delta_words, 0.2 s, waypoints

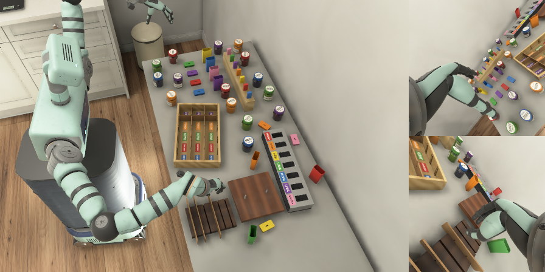R 34 1177 549, 0 100 1, 89 -1 46, 22, tips 13 22 104, 18 57 105, 3 57 105. L -188 910 1210, 0 100 0, -100 0 -9, 81, tips 13 10 103, 18 -89 104, 3 -90 105. Base. Camera 2158, 0 82 57, 100 0 0

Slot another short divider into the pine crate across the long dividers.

R right 6 down 24 near 40 cw 7 open 1t500500500i500500500m500501500 B500500500
